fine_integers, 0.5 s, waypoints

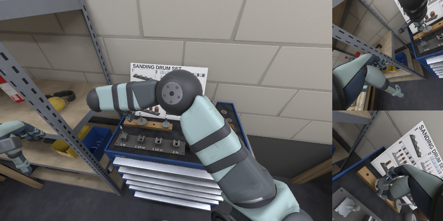R 590 -43 114, 1 -2 -100, 85 -53 1, 30, tips 13 16 104, 20 59 105, 5 58 105, -8 36 47. L 398 199 272, 1 -1 -100, -100 0 -1, 81, tips 13 10 103, 18 -89 104, 3 -89 105, -11 -90 102. Base. Camera 131 -31 548, 67 -29 -68, -39 -92 0
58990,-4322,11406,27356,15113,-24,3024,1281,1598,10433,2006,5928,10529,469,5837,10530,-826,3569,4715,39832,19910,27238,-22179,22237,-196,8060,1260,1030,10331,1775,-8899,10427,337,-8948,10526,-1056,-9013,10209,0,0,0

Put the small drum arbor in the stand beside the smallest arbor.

50514,-5796,10274,27341,15122,-17,1575,1345,2577,10273,1913,5327,10428,553,5429,10412,-824,3573,4705,39826,19921,27249,-22180,22234,-219,8060,1259,1028,10332,1776,-8899,10427,337,-8948,10526,-1057,-9014,10208,2,26,3
